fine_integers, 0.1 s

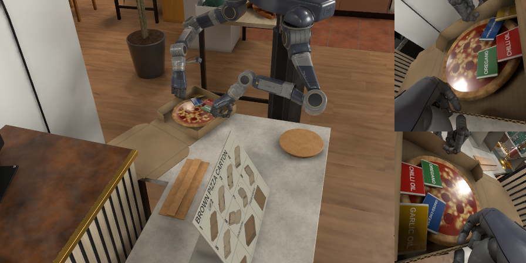R 459 -161 31, 12 -6 -99, 46 89 0, 0, tips 17 34 106, 20 54 108, 7 43 72, -10 40 64, -22 39 58. L 407 104 32, 8 11 -99, -76 65 1, 0, tips 18 -37 107, 18 -60 108, 6 -44 75, -10 -40 66, -22 -39 60. Base. Camera 1284 1290 1121, -42 -67 -62, -82 56 -5
45871,-16069,3058,7070,29279,-515,0,1730,3436,10587,2026,5387,10775,651,4340,7220,-1009,4002,6388,-2159,3938,5754,40662,10366,3159,-12588,27430,990,0,1767,-3713,10668,1809,-6014,10765,627,-4370,7459,-984,-4015,6645,-2162,-3909,5976,0,0,0

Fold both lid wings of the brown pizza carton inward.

46139,-14943,3095,7991,29066,-562,0,1869,4230,10237,2042,4684,10372,652,4338,6928,-1009,4001,6100,-2090,3934,5632,42497,11820,3190,-11744,27797,937,57,1767,-3893,10668,1817,-5935,10776,622,-4372,7471,-985,-4016,6652,-2143,-3911,5984,-4,11,1
